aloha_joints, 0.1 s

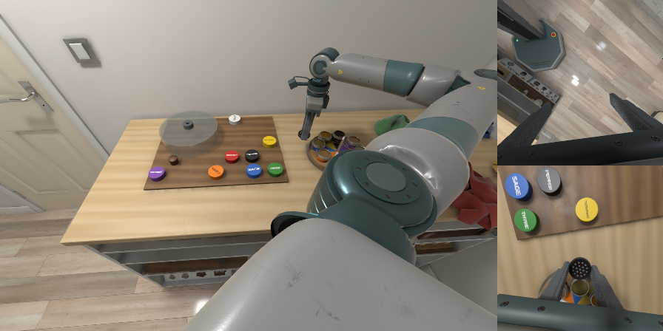R joints 91 108 -93 112 -91 88 -22, 310 -665 96, 0 1 -100, 43 -90 -1, 46. L joints -1 115 14 130 117 -83 42, 379 422 272, 0 0 -100, 0 100 0, 128. Torso joints 735. Base. Head -51 49. Camera 102 -61 578, 42 -51 -75, -77 -64 0
[-0.023, 2.010, 0.239, 2.266, 2.042, -1.444, 0.724, 1.00, 1.590, 1.883, -1.625, 1.952, -1.583, 1.535, -0.378, 0.36, 0.735, 0.000, 0.000, 0.000, -0.881, 0.848]

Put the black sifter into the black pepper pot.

[-0.024, 2.011, 0.240, 2.265, 2.042, -1.444, 0.724, 1.00, 1.592, 1.964, -1.623, 1.816, -1.587, 1.541, -0.594, 0.29, 0.735, 0.000, 0.000, 0.000, -0.881, 0.848]
